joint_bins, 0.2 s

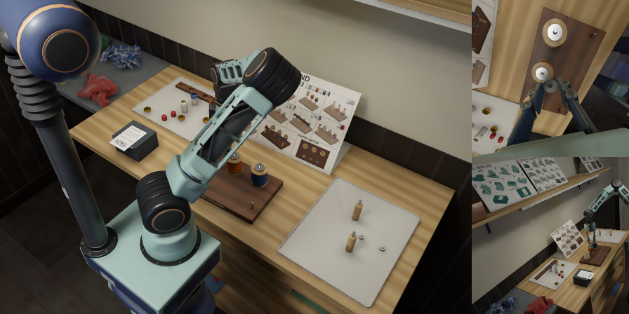R joints -147 -45 -112 117 -51 57 115, 429 136 156, -1 0 -100, -80 -60 1, 33. Torso joints 442. Base. Camera -345 -496 1103, 56 43 -71, 60 -80 -1

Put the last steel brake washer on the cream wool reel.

103 121 125 110 128 136 130 50 128 128 128 128
